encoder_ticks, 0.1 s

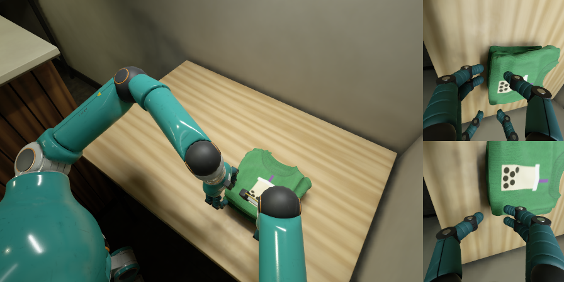R joints 137 75 -84 101 107 -79 30, 568 -160 926, 22 20 -96, 87 41 28, 35, tips 0 -27 146, 12 25 147, -12 25 146. L joints 148 39 -86 93 -80 88 109, 514 -41 927, 29 5 -96, 87 41 28, 34, tips 0 26 145, 12 -25 147, -12 -25 147. Torso joints 296. Base. Camera 329 -324 1578, 28 56 -78, 88 -47 -2
3608,2905,1096,3197,3260,1153,2390,35,0,-27,146,12,25,147,-12,25,146,3732,2492,1068,3109,1137,3052,3293,34,0,26,145,12,-25,147,-12,-25,147,296,0,0,2048

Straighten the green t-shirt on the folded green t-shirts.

3612,2899,1099,3181,3264,1144,2383,36,0,-27,146,12,26,147,-12,26,146,3730,2500,1075,3096,1148,3057,3274,36,0,27,145,12,-26,147,-12,-26,147,296,0,0,2048
